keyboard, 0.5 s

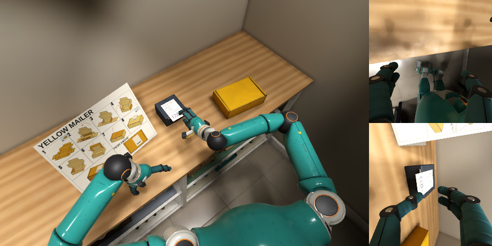R -3 838 558, -51 43 75, -24 -90 36, 29, tips 0 -24 145, 12 22 146, -12 23 146. L -122 794 257, 25 95 17, 84 -30 46, 126, tips 0 72 146, 12 -72 147, -12 -72 147. Base. Camera 976, 0 85 53, 100 0 0

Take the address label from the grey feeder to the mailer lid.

R> a4 f21 w7 i3 j2 x4 thumb 0 1 0 index 0 -2 -1 middle 0 -1 -1 L> x20 thumb 0 -13 0 index 0 12 0 middle 0 11 0
